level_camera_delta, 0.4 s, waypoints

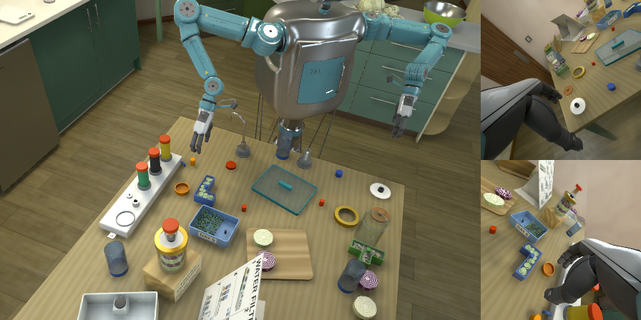R -54 972 1082, -2 100 -2, -41 -2 -91, 57, tips 15 10 124, 21 82 125, 4 83 125. L 706 911 1200, 0 100 0, 25 0 97, 88, tips 15 5 124, 21 -99 126, 4 -98 125. Base. Camera 1146, 6 69 72, 100 -9 0

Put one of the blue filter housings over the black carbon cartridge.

R643516454501469500501t500500500i500500500m500500500 L500500500500500500499t500499500i500500500m500500500 B500500500
